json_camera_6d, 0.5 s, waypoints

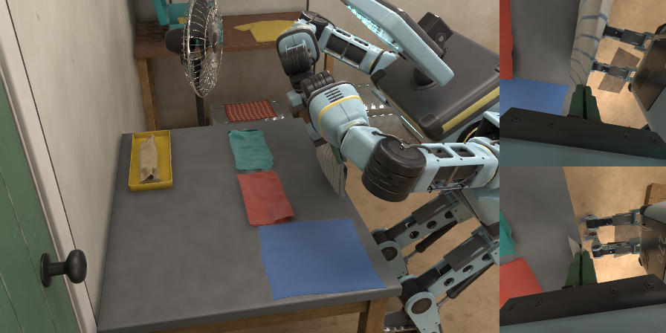R 203 -129 1413, 37 76 54, 91 -40 -7, 2. L 236 -23 1242, 35 77 54, 92 -38 -5, 2. Base. Camera 1554, -2 -85 -53
{"right": {"position": [0.203, -0.129, 1.413], "rotation": [-0.165, -0.521, 0.838, 0.915, -0.398, -0.068], "gripper": 0.002}, "left": {"position": [0.236, -0.023, 1.242], "rotation": [-0.167, -0.514, 0.842, 0.922, -0.383, -0.051], "gripper": 0.002}, "base": [0.000, 0.000, 0.000]}

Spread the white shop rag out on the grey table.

{"right": {"position": [0.198, -0.100, 1.432], "rotation": [-0.170, -0.526, 0.834, 0.881, -0.460, -0.110], "gripper": 0.004}, "left": {"position": [0.232, 0.007, 1.261], "rotation": [-0.172, -0.513, 0.841, 0.886, -0.453, -0.096], "gripper": 0.004}, "base": [0.000, 0.000, 0.000]}
